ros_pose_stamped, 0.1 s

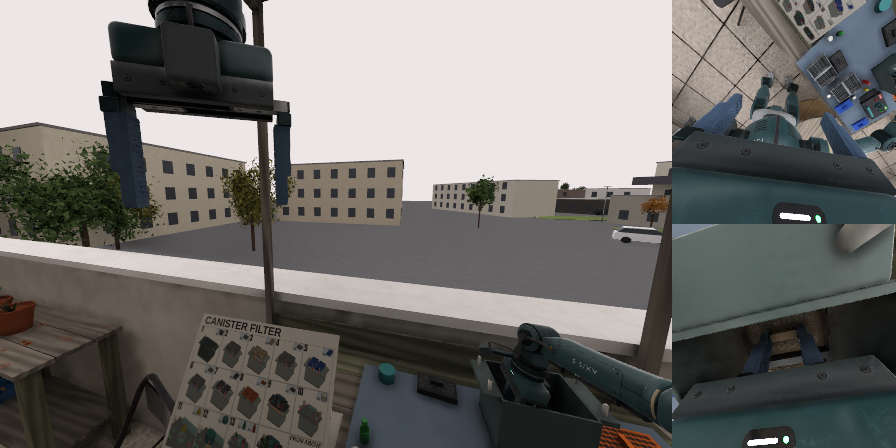R 455 -576 71, 10 15 -98, 83 -56 0, 35. L 352 20 607, 0 0 -100, 0 -100 0, 110. Base. Camera 118 -27 607, 95 -29 -14, -29 -96 0
right_pose: {position: {x: 0.4552, y: -0.5758, z: 0.0712}, orientation: {x: -0.880, y: -0.467, z: -0.080, w: 0.042}}
right_gripper: {position: 0.0354}
left_pose: {position: {x: 0.3520, y: 0.0201, z: 0.6067}, orientation: {x: 1.000, y: 0.000, z: 0.001, w: 0.000}}
left_gripper: {position: 0.1100}
base: {forward: 0.0000, left: 0.0000, turn_left: 0.000}

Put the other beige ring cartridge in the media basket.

right_pose: {position: {x: 0.4552, y: -0.5758, z: 0.0642}, orientation: {x: -0.880, y: -0.467, z: -0.080, w: 0.041}}
right_gripper: {position: 0.0298}
left_pose: {position: {x: 0.3518, y: 0.0204, z: 0.6067}, orientation: {x: 1.000, y: 0.000, z: 0.001, w: 0.000}}
base: {forward: -0.0001, left: 0.0001, turn_left: 0.000}
